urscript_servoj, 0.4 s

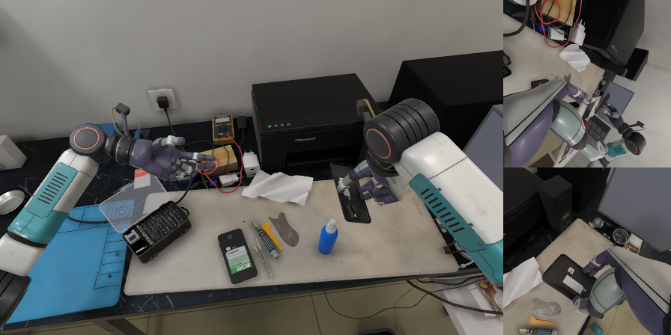R joints 80 80 -57 103 77 -98 112, 502 -445 204, 20 47 -86, 8 -88 -46, 51, tips 15 16 122, 23 80 123, 6 83 123, -8 28 64, -17 31 57. L joints 70 11 -43 64 113 -75 93, 600 -123 270, -40 -85 34, -22 45 87, 90, tips 15 5 122, 24 -99 121, 6 -100 123, -9 -31 78, -18 -32 70. Torso joints 296. Camera 155 -217 687, 68 -3 -74, -11 -99 -5
servoj([1.3887, 1.3912, -0.9993, 1.7976, 1.3466, -1.7019, 1.9557]) # right
rq_move(116) # right
set_thumb([0.015, 0.016, 0.122]) # right
set_index([0.023, 0.080, 0.123]) # right
set_middle([0.006, 0.083, 0.123]) # right
set_ring([-0.008, 0.028, 0.064]) # right
set_little([-0.017, 0.031, 0.057]) # right
servoj([1.2237, 0.1917, -0.7475, 1.1167, 1.9803, -1.3059, 1.6290]) # left
rq_move(9) # left
set_thumb([0.015, 0.005, 0.122]) # left
set_index([0.024, -0.099, 0.121]) # left
set_middle([0.006, -0.100, 0.123]) # left
set_ring([-0.009, -0.031, 0.078]) # left
set_little([-0.018, -0.032, 0.070]) # left
set_torso([0.296])

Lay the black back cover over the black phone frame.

servoj([1.4566, 1.3520, -1.0007, 1.8835, 1.5274, -1.6193, 2.1674]) # right
rq_move(156) # right
set_thumb([0.016, 0.027, 0.120]) # right
set_index([0.023, 0.076, 0.123]) # right
set_middle([0.006, 0.077, 0.122]) # right
set_ring([-0.008, 0.028, 0.063]) # right
set_little([-0.016, 0.031, 0.058]) # right
servoj([1.2268, 0.1727, -0.7575, 1.1466, 1.9637, -1.2762, 1.6669]) # left
set_ring([-0.009, -0.031, 0.077]) # left
set_little([-0.018, -0.032, 0.071]) # left
